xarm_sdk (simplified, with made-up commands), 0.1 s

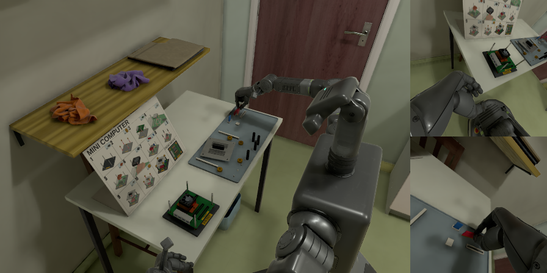R 538 -600 85, 16 -2 -99, 98 -10 16, 0, tips 14 40 124, 17 51 125, 6 44 63, -10 41 57, -22 41 51. L 332 254 96, -42 -66 -63, -90 23 37, 20, tips 15 -29 124, 21 -64 125, 4 -64 125, -12 -65 122, -27 -67 109. Base. Camera 43 653 990, 37 -67 -64, -87 -49 0
right.set_servo_cartesian([538.0, -600.4, 85.3, 170.8, 0.2, 84.3])
right.set_gripper_position(0)
right.move_thumb(14.0, 39.9, 123.6)
right.move_index(16.8, 51.4, 125.4)
right.move_middle(6.3, 43.8, 63.3)
right.move_ring(-10.1, 41.2, 56.6)
right.move_little(-21.6, 41.2, 51.3)
left.set_servo_cartesian([331.8, 253.8, 95.5, 149.2, -43.2, -81.9])
left.set_gripper_position(174)
left.move_thumb(15.3, -29.3, 124.3)
left.move_index(20.9, -64.0, 125.1)
left.move_middle(4.1, -63.9, 125.5)
left.move_ring(-12.4, -64.8, 121.7)
left.move_little(-27.4, -66.9, 109.1)
base.move(0.0, 0.0, 0.0)

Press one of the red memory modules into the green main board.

right.set_servo_cartesian([527.6, -546.9, 93.4, 170.5, -0.2, 83.3])
right.move_thumb(19.3, 66.0, 111.6)
right.move_index(21.8, 25.1, 111.1)
right.move_middle(6.3, 44.3, 62.7)
right.move_ring(-10.0, 43.2, 55.7)
right.move_little(-21.5, 42.1, 50.4)
left.set_servo_cartesian([331.7, 253.9, 95.5, 149.2, -43.3, -81.8])
left.set_gripper_position(173)
left.move_thumb(15.3, -29.5, 124.3)
left.move_index(20.9, -63.7, 125.6)
left.move_middle(4.1, -63.8, 125.5)
left.move_ring(-12.4, -65.3, 121.7)
left.move_little(-27.3, -66.7, 109.0)
base.move(0.1, 0.1, 0.0)
